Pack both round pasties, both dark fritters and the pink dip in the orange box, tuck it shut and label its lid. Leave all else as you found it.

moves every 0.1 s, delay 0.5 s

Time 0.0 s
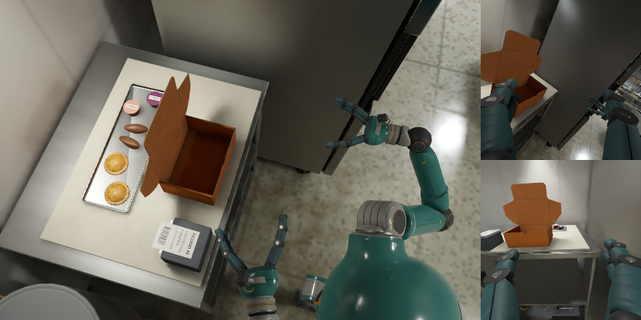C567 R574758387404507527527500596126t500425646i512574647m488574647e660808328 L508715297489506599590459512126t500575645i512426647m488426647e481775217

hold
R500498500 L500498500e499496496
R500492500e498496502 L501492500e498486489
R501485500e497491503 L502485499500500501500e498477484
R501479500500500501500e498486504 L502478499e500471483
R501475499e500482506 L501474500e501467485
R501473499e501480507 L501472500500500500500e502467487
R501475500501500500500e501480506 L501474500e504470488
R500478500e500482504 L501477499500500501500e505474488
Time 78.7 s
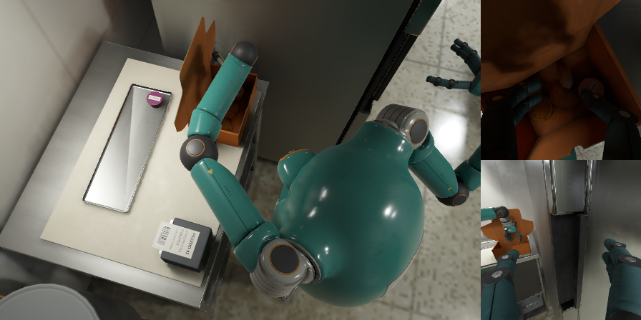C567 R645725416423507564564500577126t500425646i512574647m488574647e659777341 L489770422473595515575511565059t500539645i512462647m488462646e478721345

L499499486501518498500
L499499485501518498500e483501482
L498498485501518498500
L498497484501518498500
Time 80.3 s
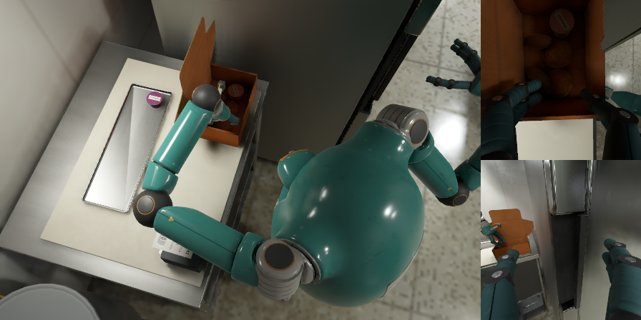C567 R645725416423507564564500577126t500425646i512574647m488574647e659777341 L487771397511595529593500464060t500539645i512462647m488462646e451730314

L488501461e488498461
L487501457e489496456
L488500457
L488500457
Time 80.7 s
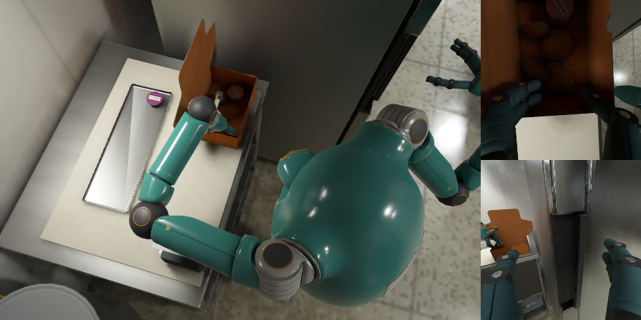C567 R645725416423507564564500577126t500425646i512574647m488574647e659777341 L485774390511595529592501462060t500539645i512462647m488462646e449733307

L488501458500501499500
L487501458m500500501
L487501457
L488501457
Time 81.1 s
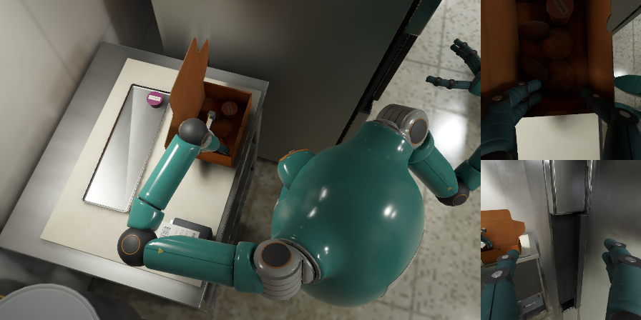C567 R645725416423507564564500577126t500425646i512574647m488574647e659777341 L480774373511595530593501462060t500539645i512462647m488462646e444732291

L488501458
L487501458
L487501459
L489501465
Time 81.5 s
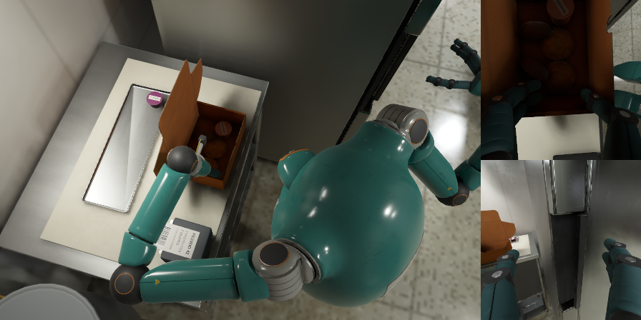C567 R645725416423507564564500577126t500425646i512574647m488574647e659777341 L474774355512595530592501461060t500539645i512462647m488462647e442730271

L492501474m500501500
L496501486t500501501m500501499
hold
hold
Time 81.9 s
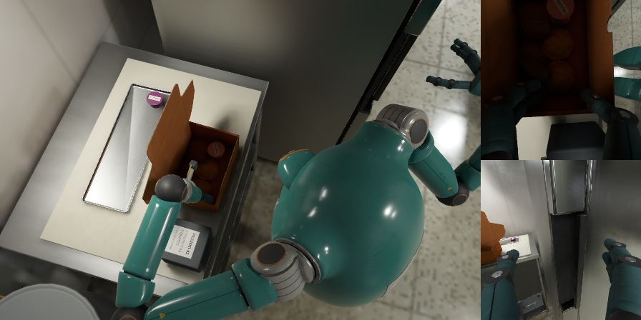C567 R645725416423507564564500577126t500425646i512574647m488574647e659777341 L469774336512595529592501461060t500539645i512462647m488461647e447724249

hold
Lt500499499
hold
R503500498 L499496501
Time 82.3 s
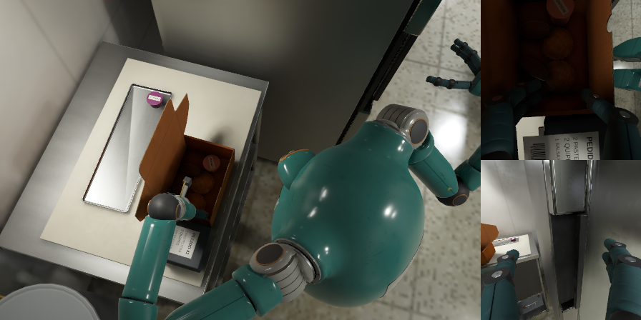C567 R645725416423507564564500577126t500425646i512574647m488574647e659777341 L466774327512595529592501461060t500539646i512462647m488462647e453717236

R508500493 L500490502
R515500488 L500483503
R522500483 L501475503
R523500482 L501474504
R519500485 L501479503
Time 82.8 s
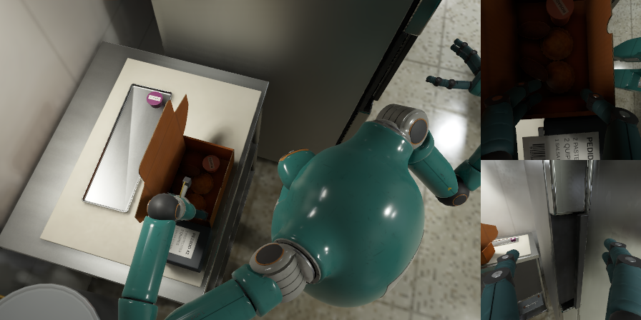C567 R645725416423507564564500577126t500425646i512574647m488574647e659777341 L466774327512595529592500461060t500539645i512462647m488463646e453717236

R511500491 L500487502
R504500496
hold
hold
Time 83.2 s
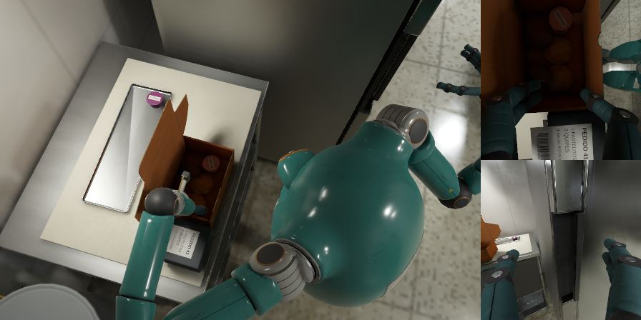C567 R653725410423507564564500577126t500425646i512574647m488574647e660776338 L466766328512595529592501461060t500539645i512462647m488462646e452715237

L501500489
L501500476
L501500463
L502500455
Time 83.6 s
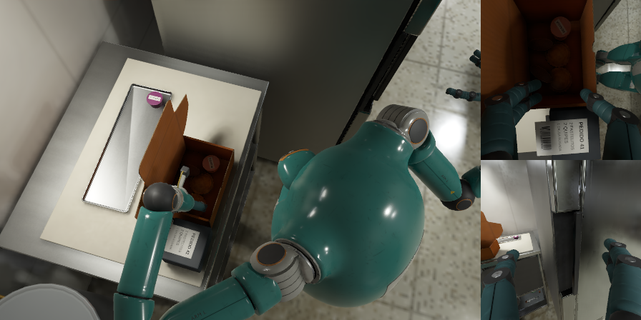C567 R657725406423507564564500577126t500425646i512574647m488574647e661774336 L466761329512595529592500461060t500539645i512462647m488462646e452713238

L502500459
L501500471
L500500485
L499500495
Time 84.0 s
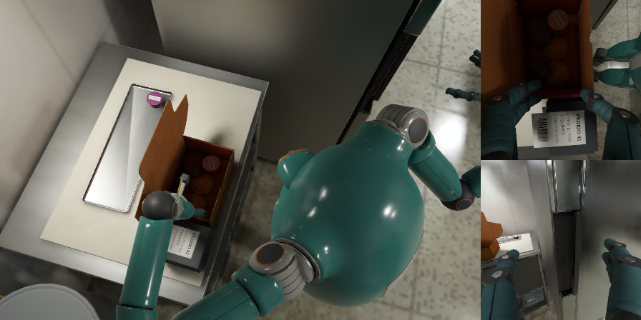C567 R657725406423507564564500577126t500425646i512574647m488574647e661774336 L466761322512595529592500461060t500539645i512462647m488462646e456709232

L499500499
hold
hold
hold
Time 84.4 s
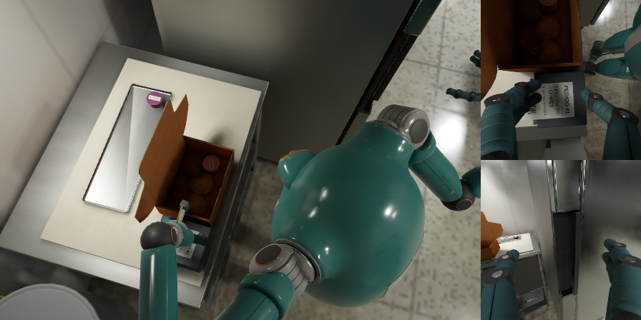C567 R657725406423507564564500577126t500425646i512574647m488574647e661774336 L467761306512595529592501461060t500539645i512462647m488462646e476688220

B500501502
B498505507
R500500500 B496512515
B495518524
B493524531
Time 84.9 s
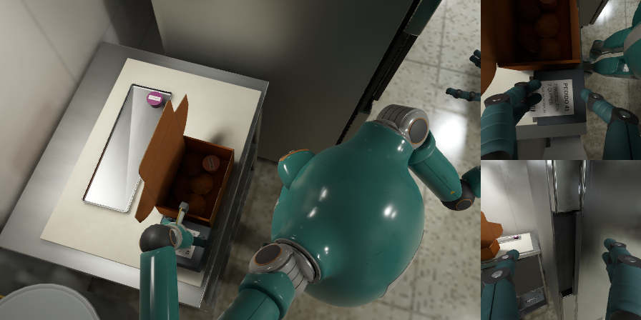C567 R657725406423507564564500577126t500425646i512574647m488574647e661774336 L467761306512595529592500461060t500539645i512462647m488462646e478686219

B491528537
L500500499 B490531542
B490533545
B490534545
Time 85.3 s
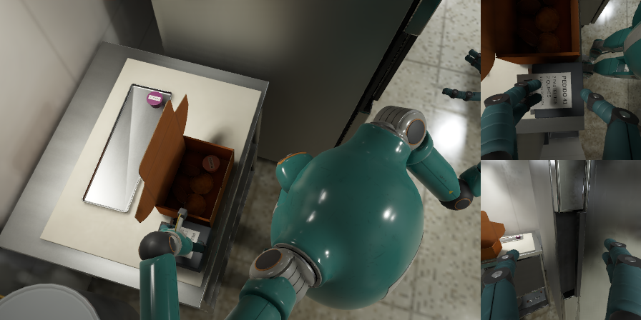C567 R653725406421507561561500579126t500425646i512574647m488574647e659774336 L466761300511595529593500464060t500539645i512462647m488462646e479686215

B489533544
B490531542
B491528538
B493524532
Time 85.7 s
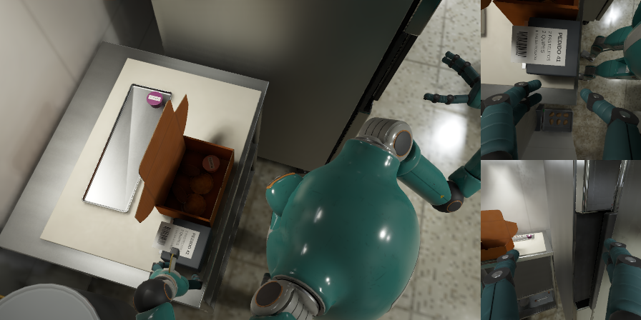C567 R637725403415507552552500586126t500425646i512574647m488574647e652774335 L464761275507595530597500475060t500539645i512462647m488462646e487686194

B494519525
B496513517
B498506509
hold
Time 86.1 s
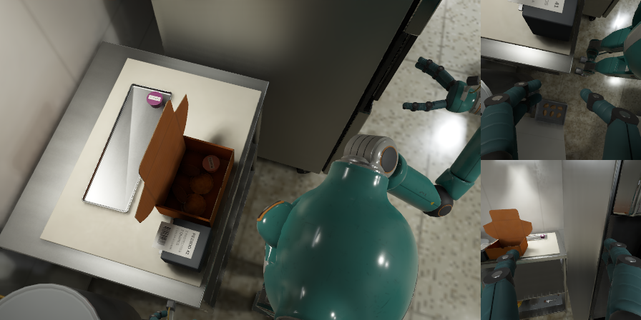C567 R620725397409507540540500592126t500425646i512574647m488574647e644774332 L465761248503595531599500488060t500539645i512462647m488462646e499686171

hold
hold
hold
R499500499499500500500t500501500i500499500m500499500 L499500501t500499500i500501500m500501500
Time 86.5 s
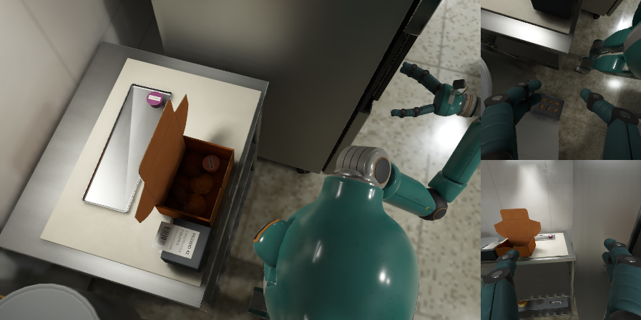C567 R611725393406507534534500594126t500425646i512574647m488574647e639774329 L468761234501595532600500495060t500539645i512462647m488462646e508686157

R493500503493498500500t500509500i500491500m500491500 L496497509501500499500t500491500i500509500m500509500
R486500508486496500500t500512500i500488500m500488500 L491493519501500498500t500498500i500501500m500501500
R478501511478494500500t500511500i500489500m500489500 L486489531502500497500t500495500i500504500m500504500
R472503512472493500500t500508499i500490499m500490499 L482487539502500496500t500495500i500505500m500505500e440555512
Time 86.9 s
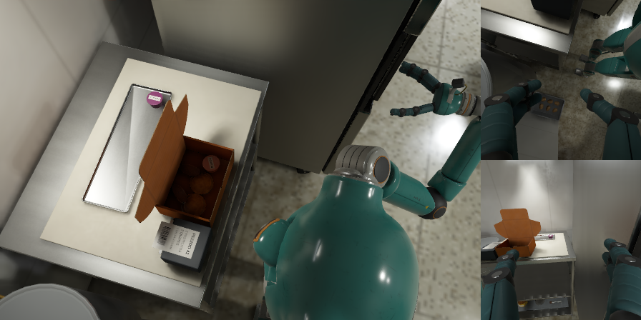C567 R611725394406507533533500594126t500425646i512574647m488574647e639774329 L468761234501595531600500495060t500539645i512462647m488462646e508686157

R468504512468493501500t500507500i500489500m500489500 L479485544502500496500t500495500m500505500e437552525
R465506512467494501500t500506500i500489500m500489500 L479484548503500496500t500495500i500505500m500505500e442539536
R464508511466495502500t500506500i500488500m500488500 L479481548503500496500t500499500i500501500m500501500
R462510510466496501500t500507500i500489500m500489500 L479485548503499495500t500496499i500504499m500503499
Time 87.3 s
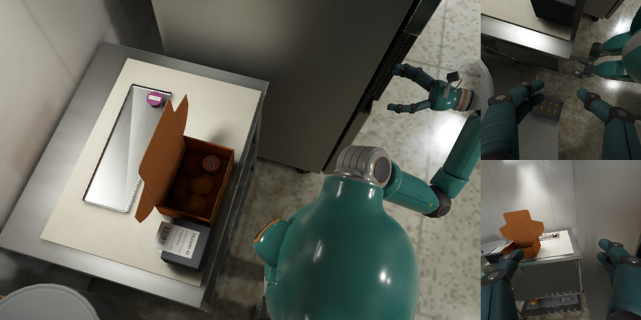C567 R607725396405511528529515594112t500435646i512564647m488564647e641772330 L465759240503595533600498495051t500535645i512466647m488466646e502692156

R461509508466497502500t500508500i500489500m500489500 L478481547504498497500t500499500i500501500m500501500
R460510507466498503500t500508500i500488500m500488500 L479479546505498498500t500496499i500504499m500503499
R460510507466498504500t500509500i500488500m500488500 L479477544505498499500t500500501i500501500m500500501
R459509506465499504500t500509500i500488500m500488500 L479476544506497500500t500499500i500502500m500501500
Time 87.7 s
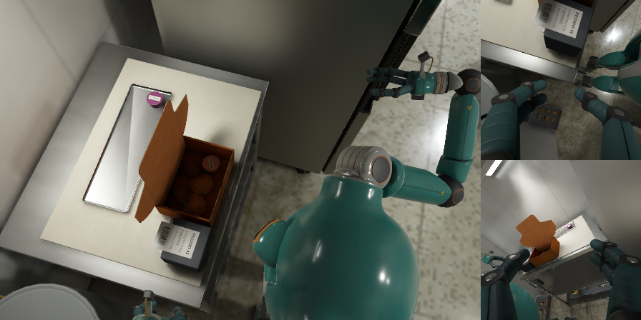C567 R592728401402518510519558579091t500443646i512551647m488551647e647764336 L456752260509593537600492495041t500529645i512471647m488471646e476713166

R457508505466500504500t500509500i500495500m500495500e500495516 L479475543506496501500t500501501i500500501m500500501
R457508504466500505500t500510500i500494500m500494500e498497517 L479474541506495502500m500501500
R457507505466500505500t500512500i500496500m500496500e496500519 L481474536506495502500
R457506505466501506500t500508500i500499500m500499500e494502519 L483476532506496502500
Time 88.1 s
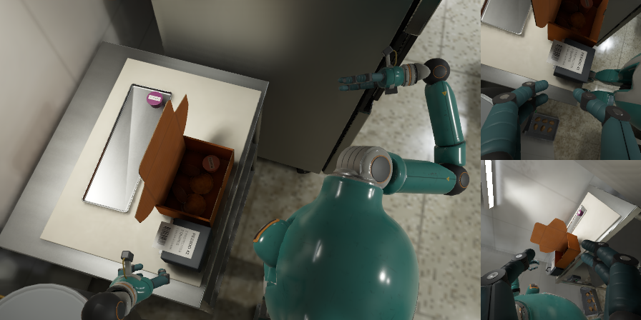C567 R575732405401515496512591540068t500452646i512538647m488538647e649759343 L447743280513590542599487497036t500527645i512474646m488473646e459718186

R457506505466501505500t500507498i500493498m500493498 L484477532507495503500
R456504505466502505500t500502500i500499500m500499500 L484476534507494503500i500500499
R456504505466502505500t500506499i500496499m500496499 L484475538508494504500
R456504506466502505500t500514497i500491498m500491498 L486475543510494505500
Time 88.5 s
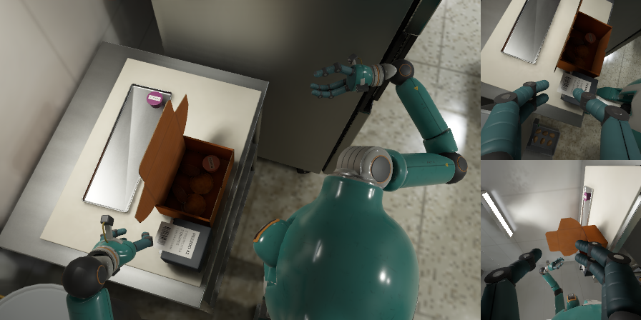C567 R556735407401503489504599488049t500463646i512529647m488529647e649757351 L438732299510586550599488502037t500527646i512474647m488473647e452715204

R456504507465502504500t500501500i500501500m500501500 L491478546512494506500
R456503506465503503500 L497482549513493507500e500496523
R456504506466503502500 L505490549515493508500e500502518
R455505506466503502500 L512497547516494509500
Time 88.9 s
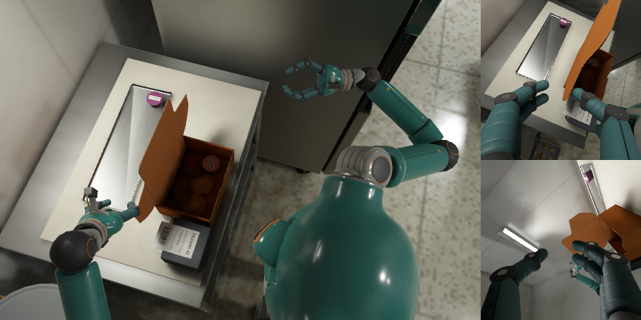C567 R536737409401489493495580440037t500471645i512525646m488525646e646758360 L431721314503581559599490508037t500527646i512474647m488473646e450711216

R454506505466504501500 L514500539514496508500
R454507505466504499500 L511502529510497506500
R454507504465504497500 L506501516506498504500
R455508502466504495500 L502500506
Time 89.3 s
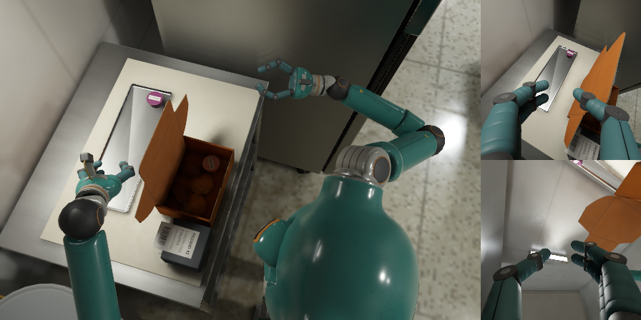C567 R517739413402481504489538408033t500474645i512524646m488524646e639759372 L428712335490569572599497516037t500527646i512474646m488473646e450708229

R456509500467505493500 L500500500
R457510500467507491500
R460510501468508489500e450483532
R464509501469509487500
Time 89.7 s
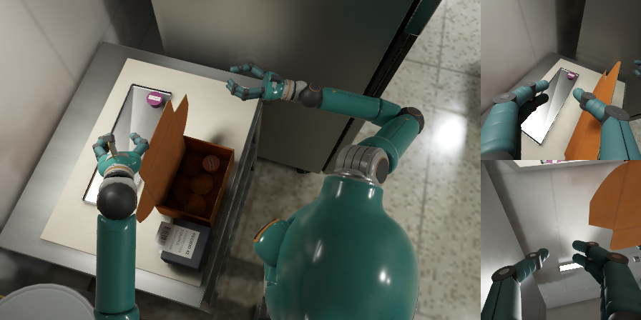C567 R496742416403485518484487402036t500473645i512526646m488526646e628760388 L433711351479553582597504522037t500527646i512474646m488473646e450712235

R469507501470510486500
R474504501470511485500
R480502502470511485500
R485500502471512485500
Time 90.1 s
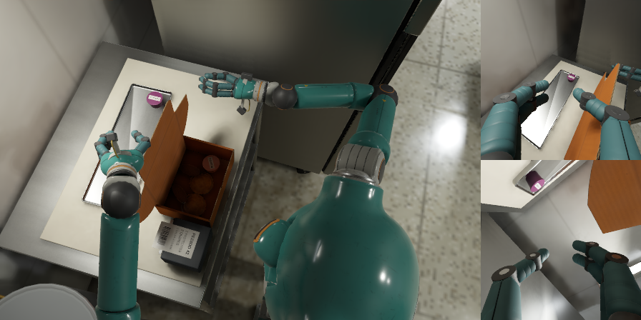C567 R477747416404507528473443423036t500473645i512526646m488526646e609755404 L433711351478552582597505523037t500527646i512474646m488473646e450712236

R489498501471512485500
R492497499470511485500
R494497497469509486500
R494497495468508488500
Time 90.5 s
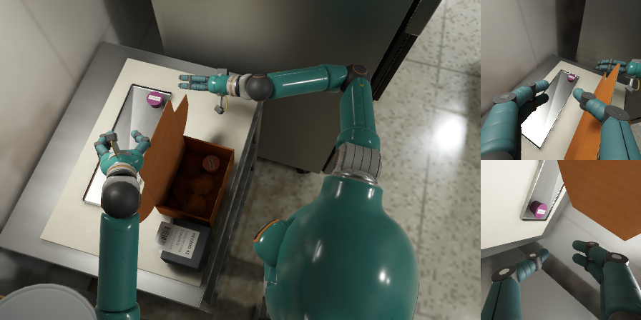C567 R464750417414540532450423461036t500473645i512526646m488526646e587745415 L433711351478552582597505523037t500527646i512474646m488473646e450712236

R494498494468508489500
R494499493468507490500
R493500494468507492500
R492501495467507493500
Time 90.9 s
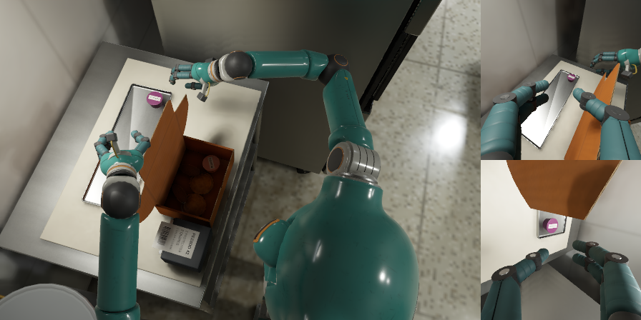C567 R460750417431569520430429506036t500473645i512526646m488526646e570738418 L433711351478552582597505523037t500527646i512474646m488473646e450712236

R491504497467507494500
R490506499467508494500
R492507500473507495500
R494506501480506497500
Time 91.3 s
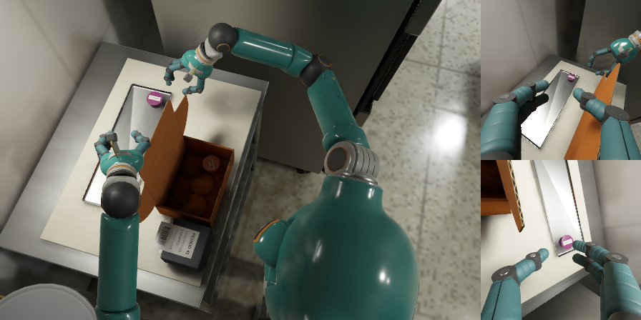C567 R457750413444582489423453544036t500473645i512526646m488526646e557737417 L433711351478552582597505523037t500527646i512474646m488473646e450712236

R496504502489504499500
hold
R500500500500500500500
hold
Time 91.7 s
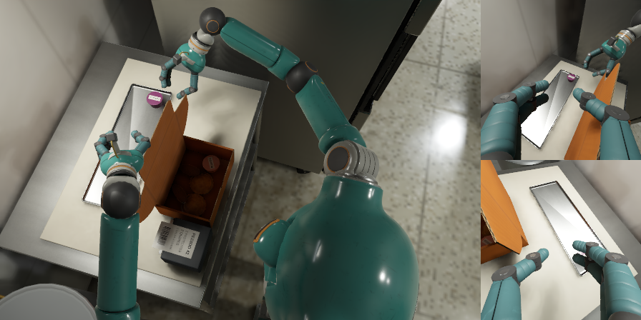C567 R453752411448573455427489567036t500473645i512526646m488526646e548741414 L433711351478552582597505523037t500527646i512474646m488473646e450712236

hold
L504499498500502503500
L510496496500504506500
L515495496499505509500
L517495496499507511500
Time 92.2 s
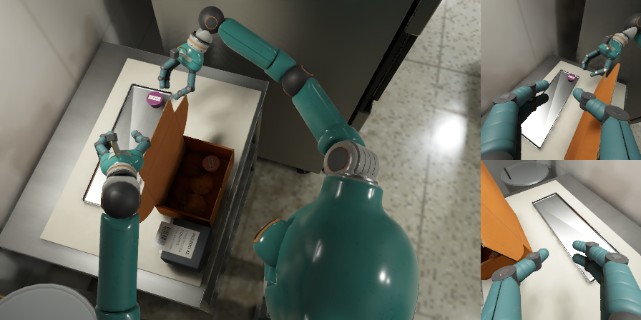C567 R452753411447567448430500571036t500473645i512526646m488526646e545743413 L433711351478552582597505523037t500527646i512474646m488473646e450712236

L518496496499508513500
L519497497499508515500e500494492
L520497498499509516500
L518498499499509516500
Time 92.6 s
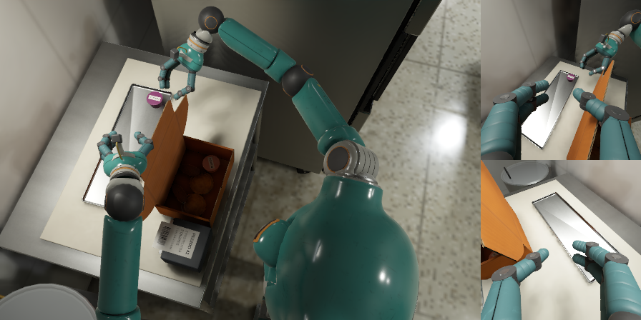C567 R452753411447567448430500571036t500473645i512526646m488526646e545743413 L436710350478551583598511519037t500527646i512474646m488473646e450712234

L514498500498508516500
L510498501498508516500t500500499
L509499502499508517500
L508499502499508517500
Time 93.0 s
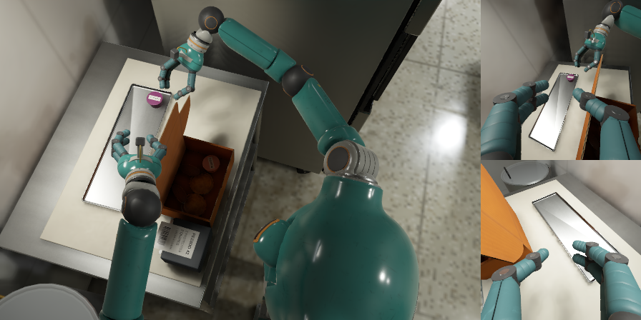C567 R452753411447567448430500571036t500473645i512526646m488526646e545743413 L444708349477548585595531508036t500527646i512474646m488473646e449710231

L508501502498508516500t500502500
L509502503499508515500t500503501
L511506503499509513500t500504501
L512510503499510511500
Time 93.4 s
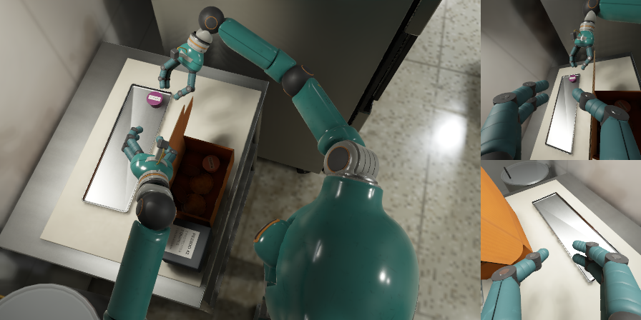C567 R452753411447567448430500571036t500473645i512526646m488526646e545743413 L450707349477544587584554495035t500526645i512474646m488473646e450709230

L511515503500510509500t500505501
L510519503500510507500t500506502
L508521503501511506500e499511494
L507522502501511505500t500504501
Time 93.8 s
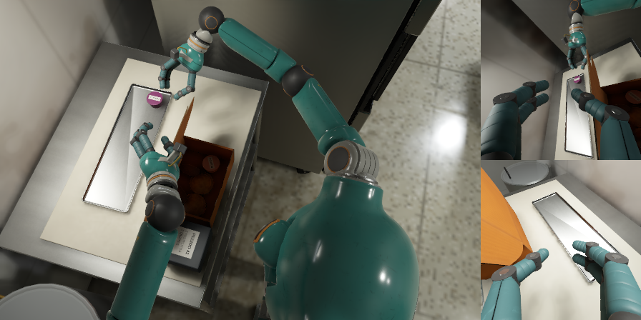C567 R452753411447567448430500571036t500473645i512526646m488526646e545743413 L455706349478539589568572485034t500524644i512474646m488473646e450707229

L504525502501511504500
L501526502501510502500
L499524503500509501500t500501500
L498522503500507500500t500499500
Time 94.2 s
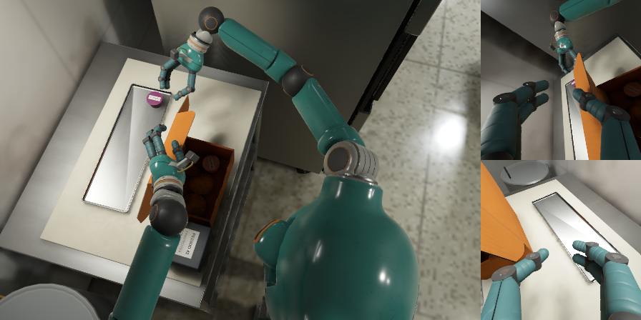C567 R452753411447567448430500571036t500473645i512526646m488526646e545744413 L460711350487538592556579475037t500528645i512474646m488473646e449710228

L497519502500506499500
L496517502500505499500
L496510502t500500501
hold
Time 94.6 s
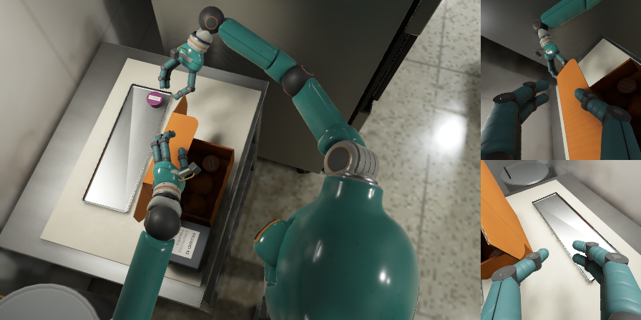C567 R452753411447567448430500571036t500473645i512526646m488526646e545743413 L462722351500537593547582467039t500530646i512474646m488473646e449716225

Lt500501500
Lt500501500
hold
Lt500501500
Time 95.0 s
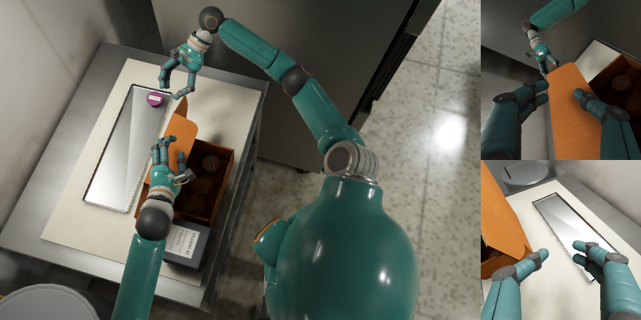C567 R452753411447567448430500571036t500473645i512526646m488526646e545743413 L461729352508537592545581463037t500528646i512474646m488473646e449721225

L500496500
L499486501
L497473502
L496459502
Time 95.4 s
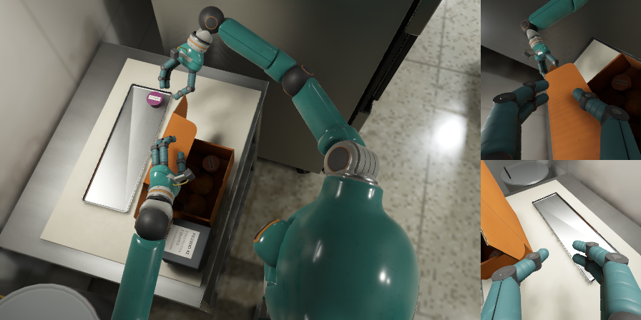C567 R452753411447567448430500571036t500473645i512526646m488526646e545743413 L460730352508537593545581463036t500527646i512474646m488473646e449721225

L491459496499498497500e502474500
L479476483497493492500
L468496471497489488500t500499499
L464510466497488487500
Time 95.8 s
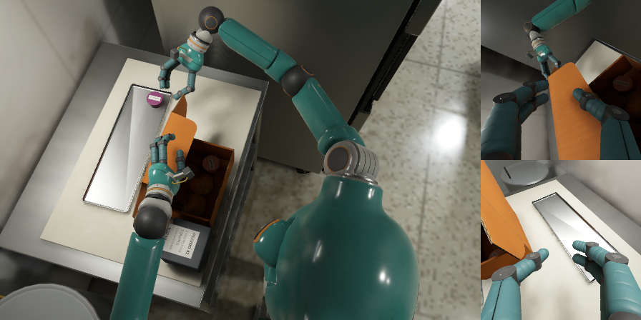C567 R452753411447567448430500571036t500473645i512526646m488526646e545743413 L460725352508537593545581463037t500527646i512474646m488473646e449720225

L464515466496488486500t500499500
L465516467496488486500
L466517468496487486500e505501474
L467518468495487486500
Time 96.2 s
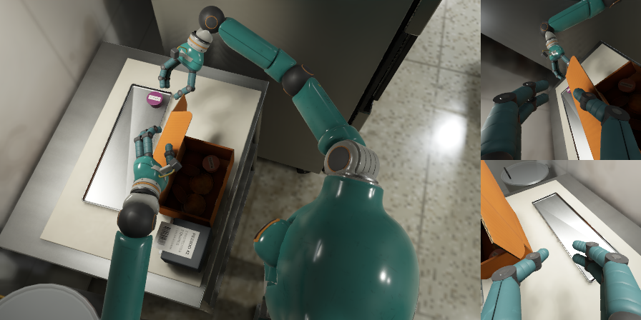C567 R452753411447567448430500571036t500473645i512526646m488526646e545743413 L454712348505539592554577465037t500528646i512474646m488473646e450711224

L470518470495488486500
R500500500 L474519473496488486500
L478521477496487487500
L482523480496487487500
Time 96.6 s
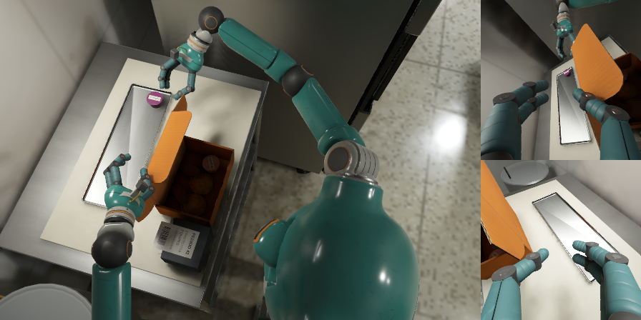C567 R452753411447567448430500571036t500473645i512526646m488526646e545743413 L438719333497544590574561473036t500527646i512474646m488473646e451714211

L487525483496488486500
L492527486496488486500
L497528490496488486500
L501530493496488486500e501499498
